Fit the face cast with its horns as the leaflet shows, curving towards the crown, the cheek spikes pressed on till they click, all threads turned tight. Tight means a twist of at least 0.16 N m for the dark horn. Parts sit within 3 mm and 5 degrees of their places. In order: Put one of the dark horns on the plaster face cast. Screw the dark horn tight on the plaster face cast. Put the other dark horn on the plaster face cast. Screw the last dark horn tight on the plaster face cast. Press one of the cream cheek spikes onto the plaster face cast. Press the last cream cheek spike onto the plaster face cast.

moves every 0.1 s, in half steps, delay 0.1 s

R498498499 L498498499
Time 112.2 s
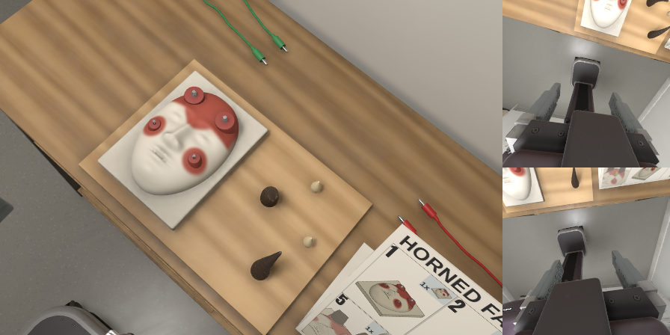C571 R487630239501600500578500437094e444528207 L433628289500600500578499438094e381530267

B505500505
B516501518
B531503534
R504502511 L504504511 B544505547
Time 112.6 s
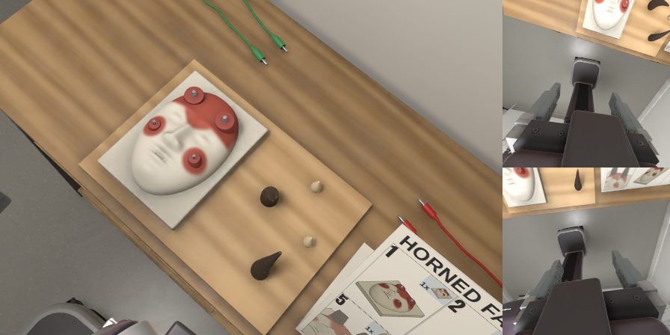C571 R488629247501600501581500441094e447528215 L432627294501600500581500441094e382530272

B551505553
B550505553
B544504547
B531503533
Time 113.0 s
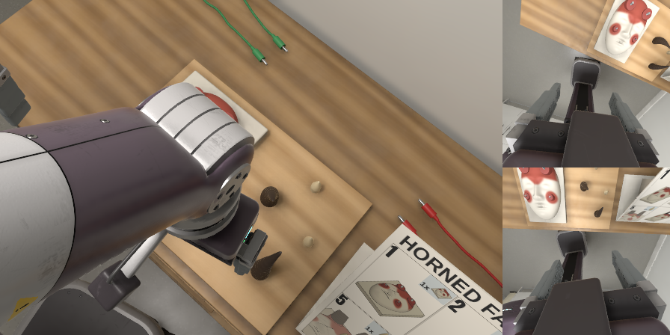C571 R495631283500600499589500454094e457528241 L433629322500600499589500454094e385530288

B515502516
hold
hold
hold
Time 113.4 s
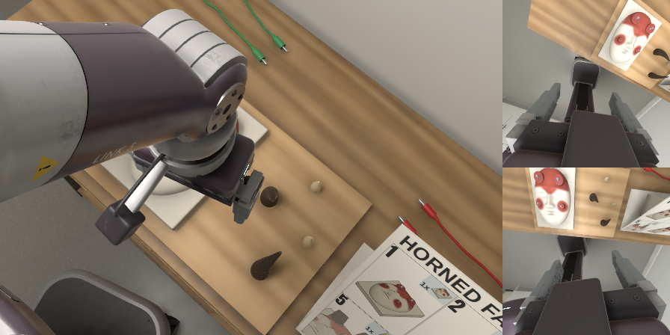C571 R493629286501600500590499456094e458528245 L429628323501600500590499456094e384530291

hold
hold
hold
hold
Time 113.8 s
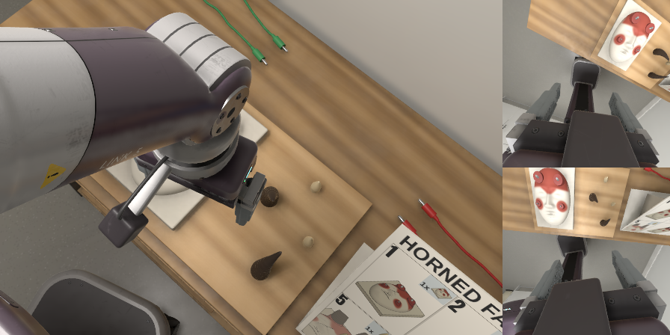C571 R494630288500600500590500456094e459528246 L431628325500600499590500456094e385530291

hold
hold
hold
R515532514500492500482
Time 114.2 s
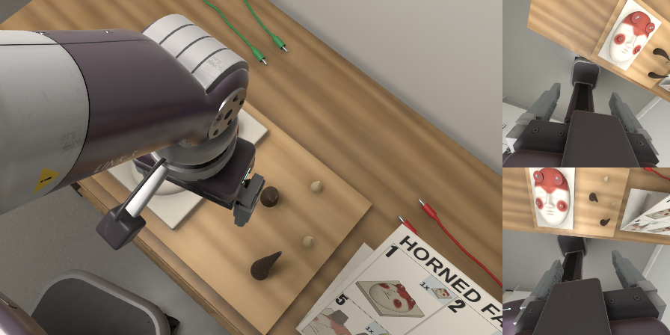C571 R494630287500600500590500456094e459528246 L430628324500600500590499456094e385530291

R532566529500484500472
R543590538500478500500
R547596540500474500500
R548600541502472499500
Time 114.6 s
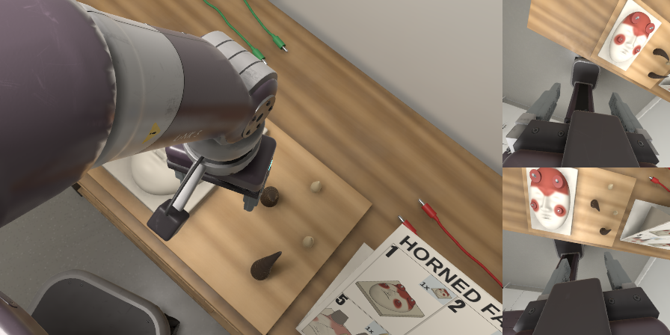C571 R502646294499600499595500470066e472536261 L430628325500600500590499456094e385530291

R548600541502472499500
R547598540502472499500
R547598540503472498500
R547600540503474498500
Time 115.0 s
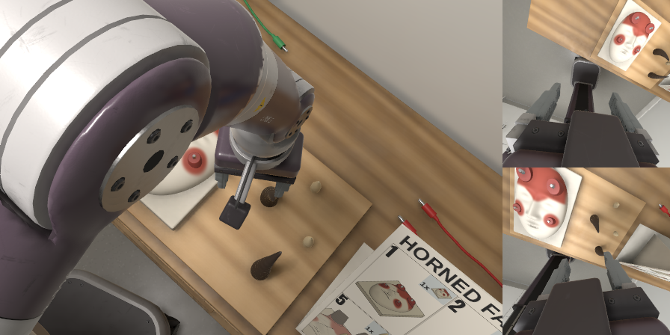C571 R512668303499600499599501489066e486552275 L430628324500600500590499456094e384530291

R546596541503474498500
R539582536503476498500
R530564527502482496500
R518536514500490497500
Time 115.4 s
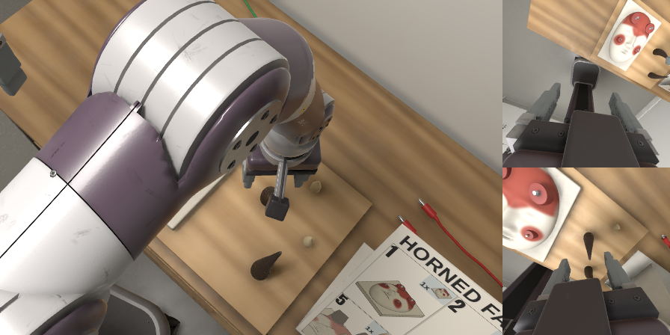C571 R521685310499600499600501505066e495568284 L431628325500600500590500456094e384530291

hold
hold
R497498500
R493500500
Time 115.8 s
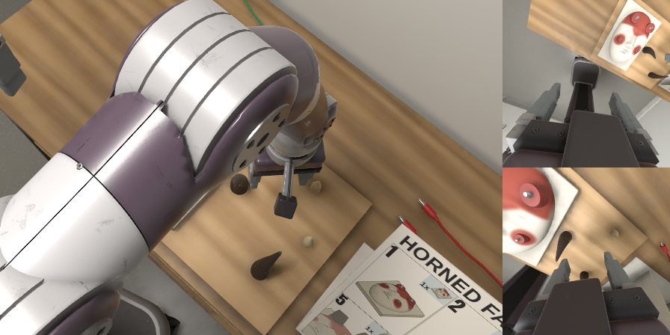C571 R522687310500600499600500507066e496570284 L430628324500600500590500456094e384530291

R475500506502508499500
R456504511502514499500
R464530509
R482560503500504500500
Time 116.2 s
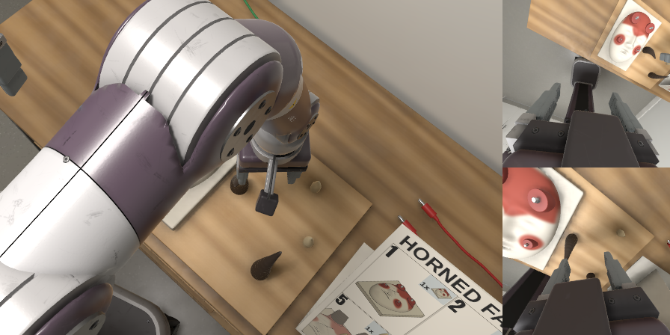C571 R516690312500600500600500501066e493571287 L430628324500600500590500456094e384530291

R497580500
R500596500
R506500505502500499500
R506500505500500497500
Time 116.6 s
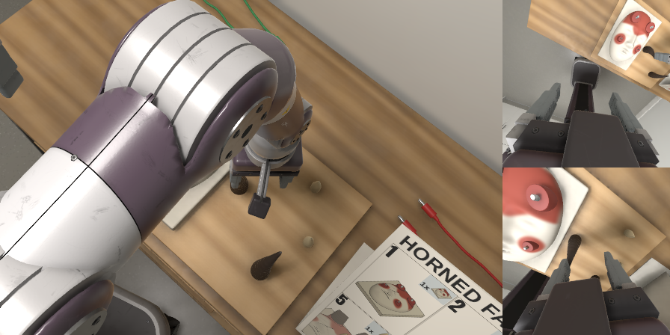C571 R515692312497600499600503501066e494574288 L430628324500600500590499456094e385530291

hold
hold
R495494496
hold
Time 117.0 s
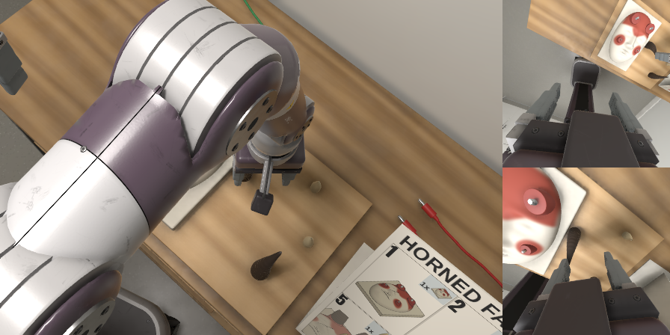C571 R516693313499600499600501501066e494573288 L430628325500600500590500456094e384530291

hold
hold
hold
R499494498
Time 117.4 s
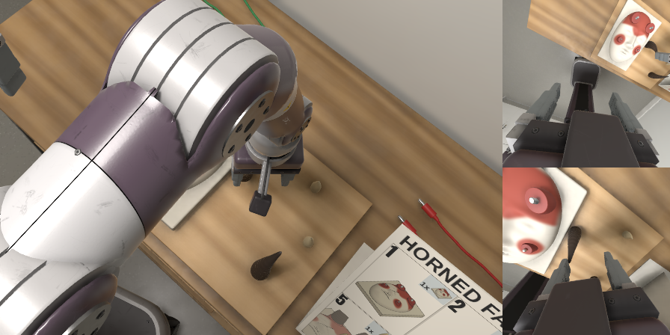C571 R516692313499600499600501501066e494573288 L430628325500600500590500456094e385530291

R499488498
R499484498
R497482500
R495474504
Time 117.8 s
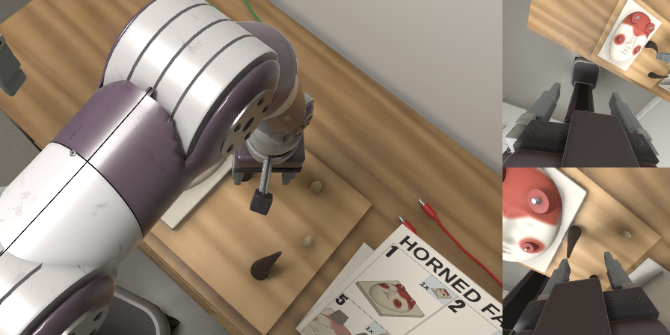C571 R516690313499600499600501501066e493571287 L430628324500600500590500456094e384530291

R492470509500502500488
R486478521500510500500
R478488531502520499500
R476496535502522499500 L497498500
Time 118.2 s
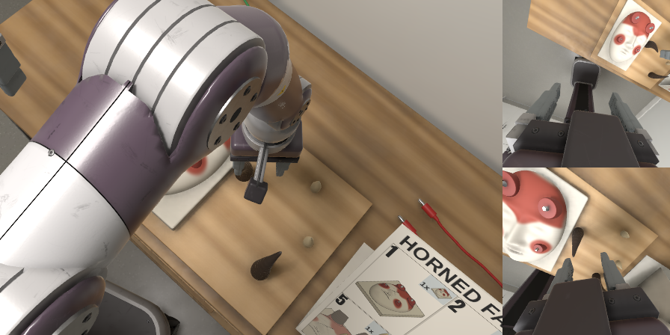C571 R513686317499600500600501494054e490569288 L430628324500600500590500456094e384530291

R480500533502520499500
R487500520500512500500
R494498505500504500497
hold
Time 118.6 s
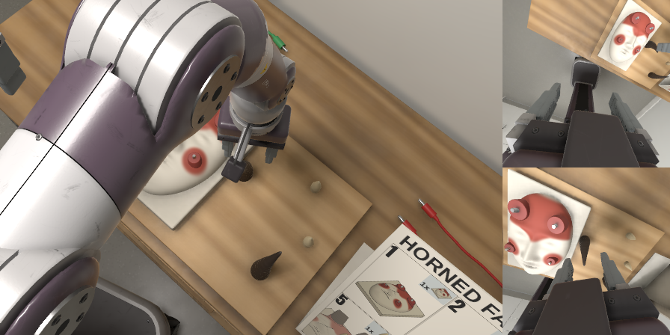C571 R511686321500600500599500484054e488570290 L430628325500600500590499456094e384530291

hold
hold
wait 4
R498496497
hold
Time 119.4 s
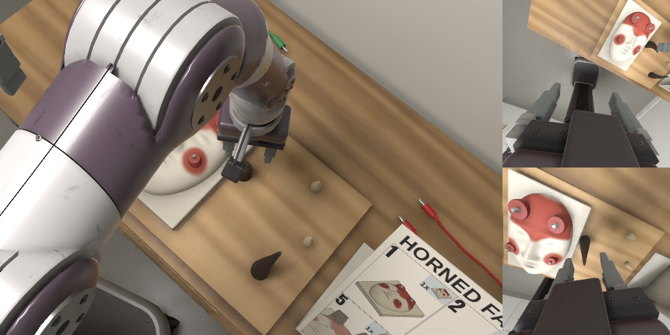C571 R511686321500600500599500484051e488569290 L430628325500600500590500456094e384530291

hold
hold
R497528502500498500490
R498556507500494500500
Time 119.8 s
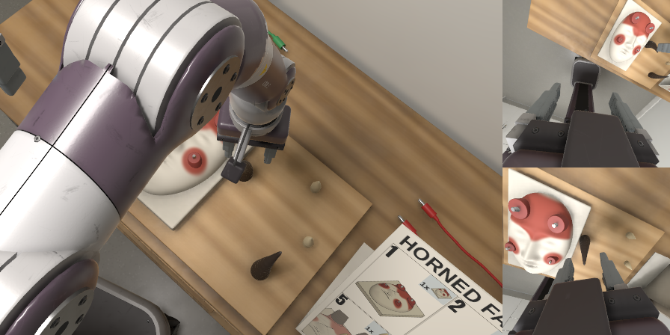C571 R511687321500600500599500485044e488571291 L430628324500600500590499456094e384530291

R496574505
R498574504
R498568501
R499556498
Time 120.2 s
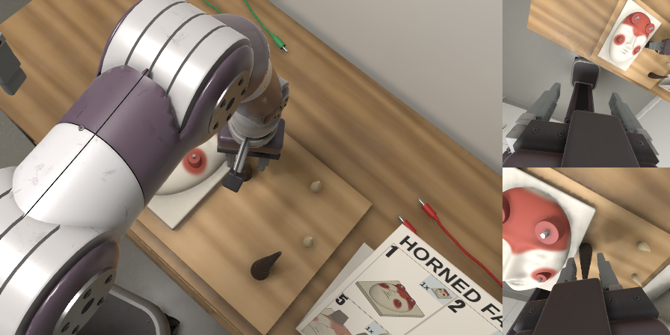C571 R510703322499600499599501487041e491584295 L431628325500600500590500456094e384530291

R498532497
hold
R499498498
hold
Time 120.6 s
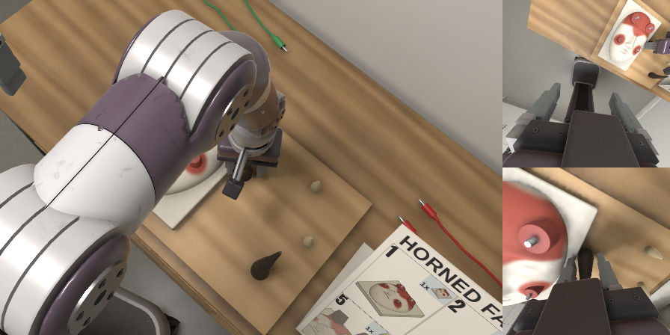C571 R510707322499600500599501487041e491588296 L430628324500600500590500456094e384530291

R499498498499500498460
hold
hold
hold
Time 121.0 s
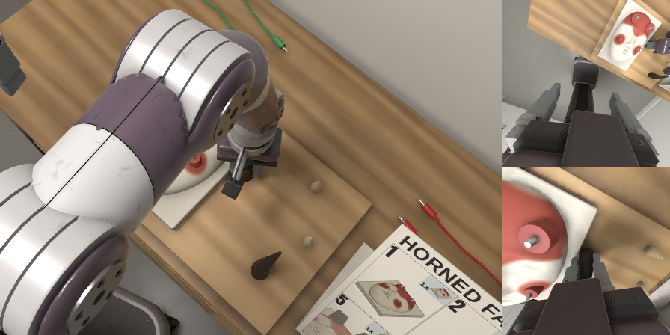C571 R510707322500600499599500487026e491588296 L430628325500600500590500456094e384530291

R499498498502498499500
R502494496502494499500
R508492491500486500500
R518490481500472500500
R528492474500458500500
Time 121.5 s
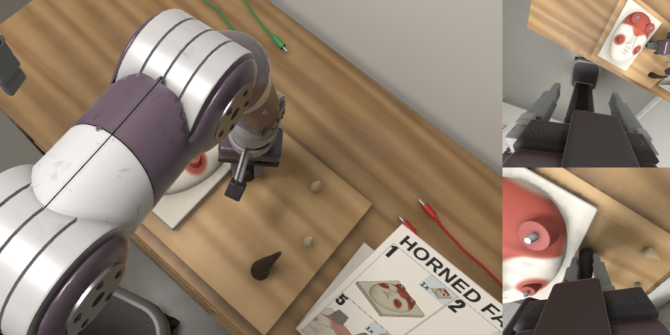C571 R512706321500600500600500495026e493586295 L430628325500600500590499456094e384530291

R530498470500452500500
R528502471500454500500
R520504480500468500500
R508504491500484500539
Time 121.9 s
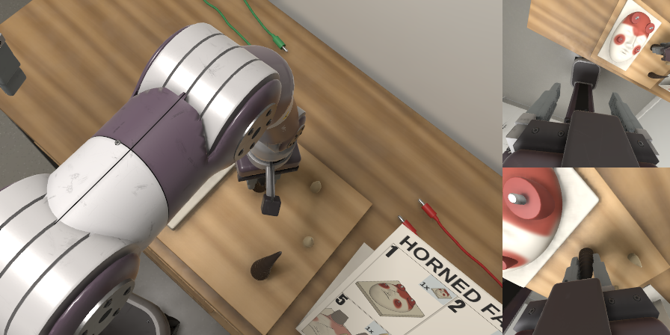C571 R518707315500600500596500527026e497587291 L430628324500600500590500456094e384530291

R500502497
hold
hold
hold
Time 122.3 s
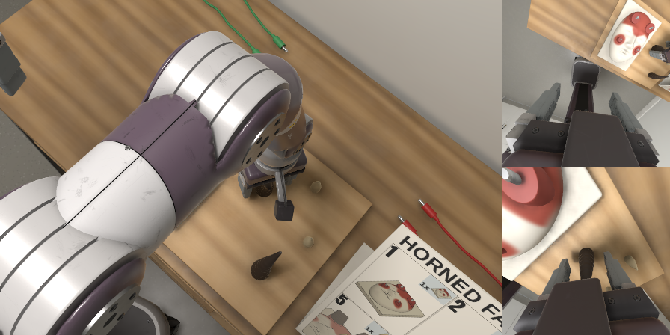C571 R519707315500600500595500530065e497587291 L430628325500600500590500456094e384530291

hold
R498508501500504500500
R498520501500508500500
R498524501499508498500
R498522501
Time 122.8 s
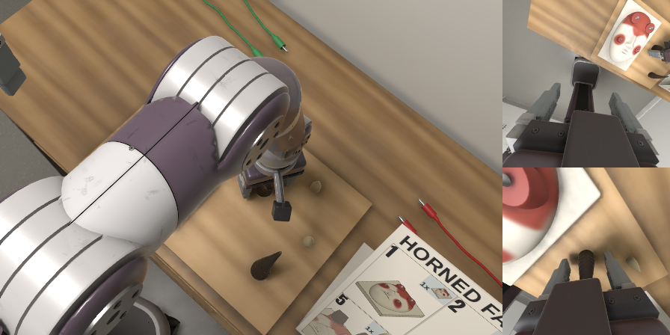C571 R519711315500600499596500527065e498591292 L430628325500600500590500456094e384530291

R498512501502502499500
hold
hold
hold
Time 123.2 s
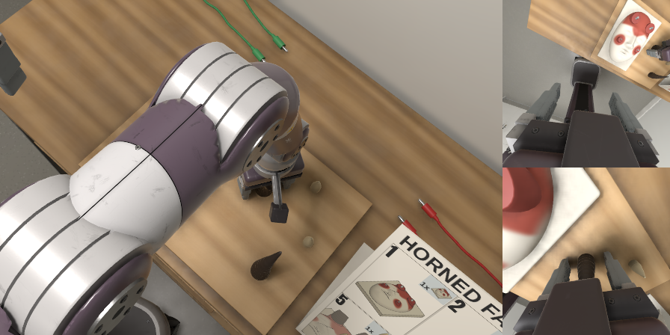C571 R519713315500600500597500526065e498592292 L430628324500600500590500456094e384530291

R499498498500500500460
R499498498500500500460
R497498500500500500460
R497498500500500500469
hold
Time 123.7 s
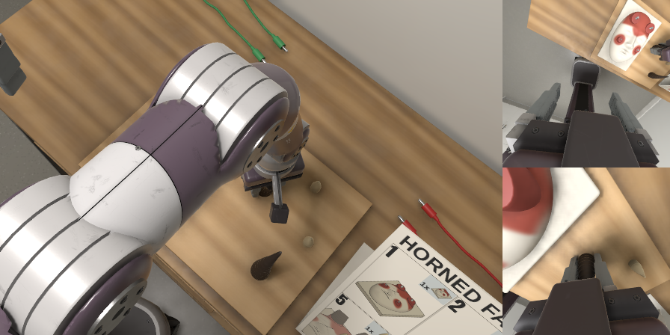C571 R519713315500600500597500526030e498592292 L430628325500600500590500456094e384530291

hold
R496472501
R491448504500494500500
R482434513500462500500
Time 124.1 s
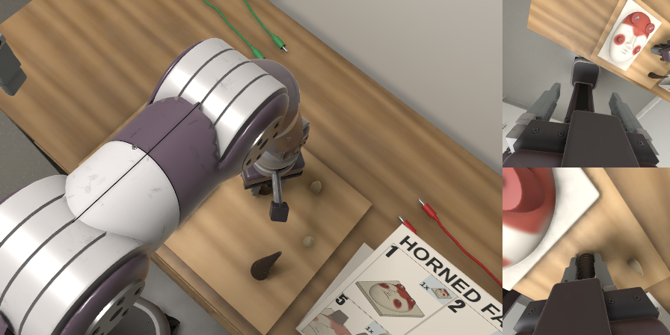C571 R518708316500600500596500527030e497588292 L431628325500600500590500456094e384530291

R474434522500428500500
R466438531500410500500
R462442536498408501500
R458446541498406501500
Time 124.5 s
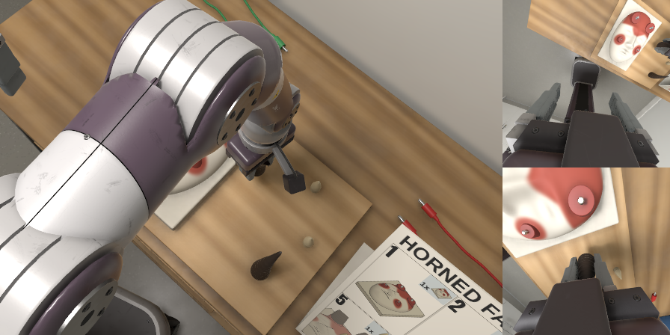C571 R512695322501600500566500575030e490578293 L430628324500600500590500456094e384530291

R455452544501406502500
R452460546501408502500
R450464547501408502500
R447470550500408500500
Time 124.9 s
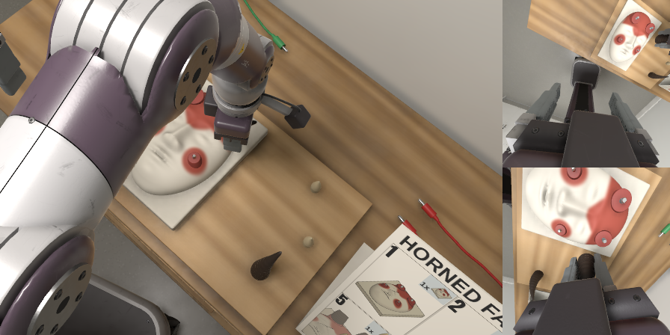C571 R503687332500600500504500600030e482573296 L430628325500600500590500456094e384530291

R446478551500408500500
R447486552501408502500
R447492552501408502500
R447496550501412502500
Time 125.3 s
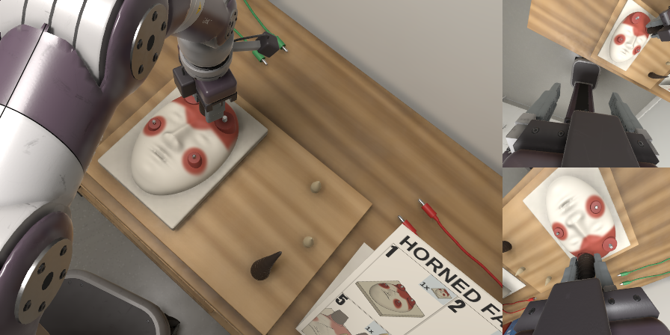C571 R492684343500600499441501581030e474573301 L430628325500600500590500456094e384530291

R454498545501422502500
R471500524501452502500
R489498508
hold
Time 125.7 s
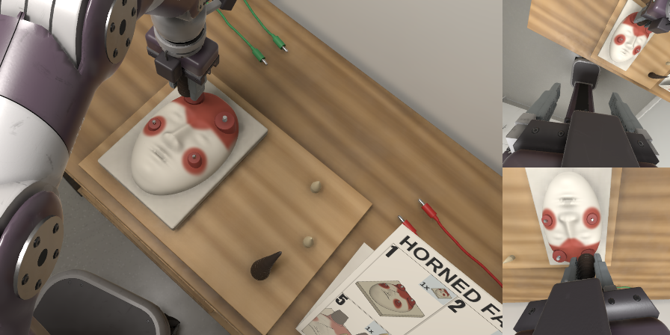C571 R486684349500600499416500554030e470576303 L430628325500600500590499456094e384530291

hold
hold
hold
R507510510
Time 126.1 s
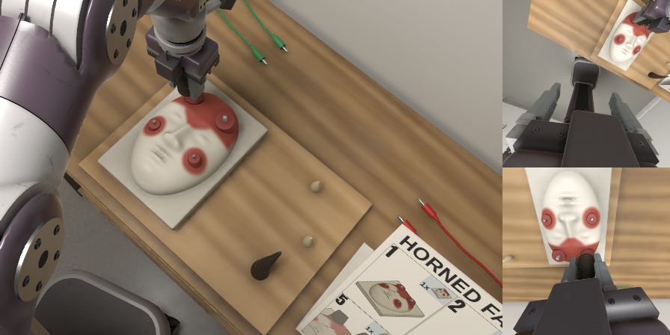C571 R486684349500600500416500554030e470576303 L430628325500600500590499456094e384530291

R512522519
R510532517
R506534508
R501526502
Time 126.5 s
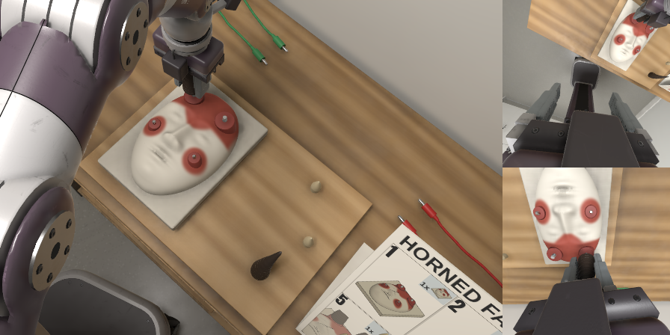C571 R488690353500600499416500554030e472583306 L430628325500600500590499456094e384530291

R499516498
R499512498
R499510498
R499512498
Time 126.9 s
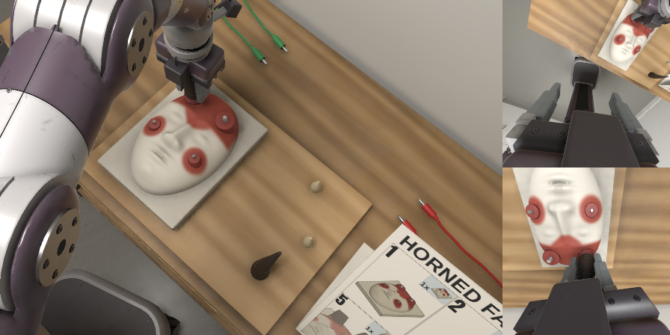C571 R488693353500600500416500554030e472586307 L430628324500600500590499456094e384530291

R499510498
R500506500
hold
hold
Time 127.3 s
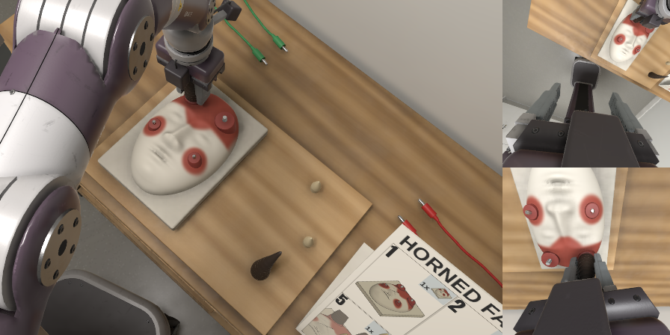C571 R488694352500600499416500554030e472587307 L430628324500600500590499456094e384530291

R500504500502546499500
R500504500502592499500
R500504500502612499500
R499504498500614500500
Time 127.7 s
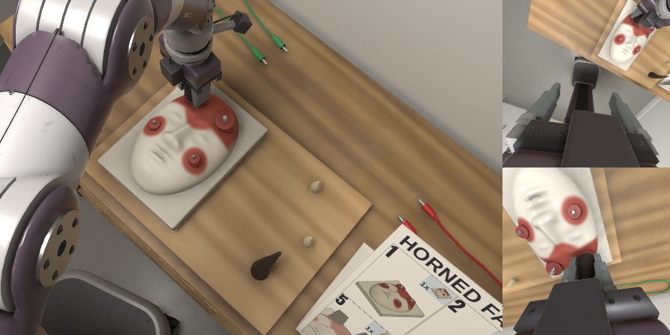C571 R488694352500600500453500588030e472587307 L430628324500600500590499456094e385530291

R499504498500616500500
R500502497500616500500
R500502497499614498500
R500502497499614498500
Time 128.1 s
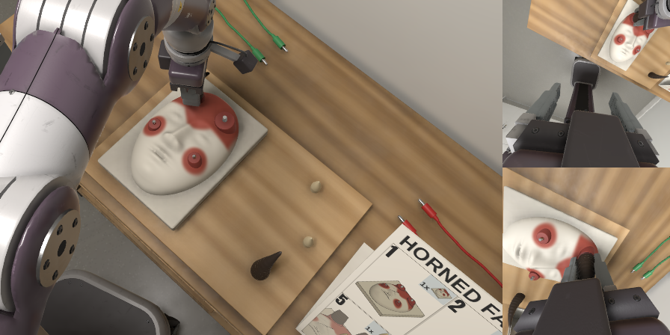C571 R488694353500600500533500594030e472587307 L430628325500600500590499456094e385530291

R499502498500614500500
R498502497500614500500
R498502497500614500500
R498502497500614500500
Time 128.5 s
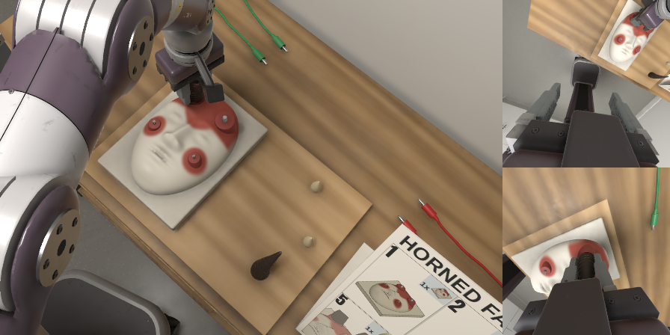C571 R488694353500600501591500541030e472586307 L430628325500600500590499456094e384530291

R498502497498614501500
R498502497498614501500
R498502497500616500500
R498502497500616500500
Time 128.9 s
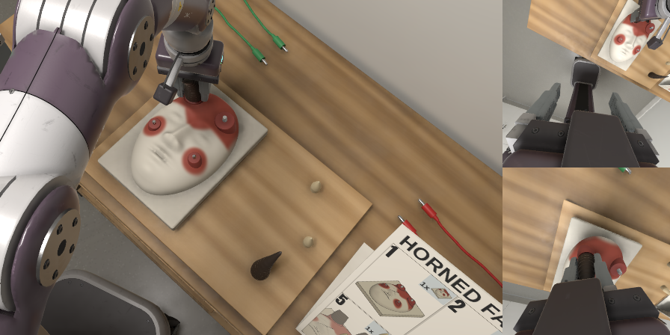C571 R488694353500600501592500462030e472586307 L430628324500600500590499456094e384530291

R496500498498616501500
R496500498498614501500
R496500498500614500500
R496500498500614500500
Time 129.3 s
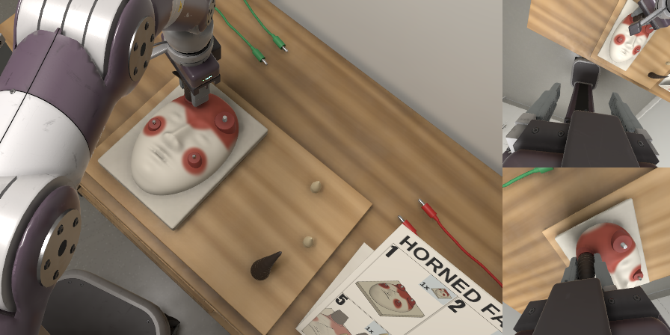C571 R488694353501600500535500406030e472587306 L430628324500600500590500456094e384530291

R497500500500616500500
R497500500500616500500
R497500500500614500500
R497500500500614500500
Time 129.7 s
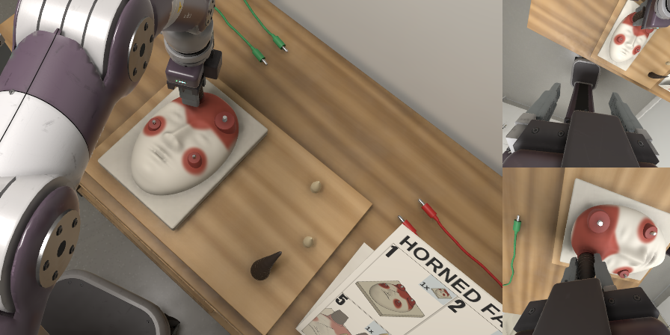C571 R488694352501600500455501410030e472587306 L430628324500600500590500456094e384530291

R497500500500614500500
R497500500500616500500
R497500500500614500500
R498498501500610500500
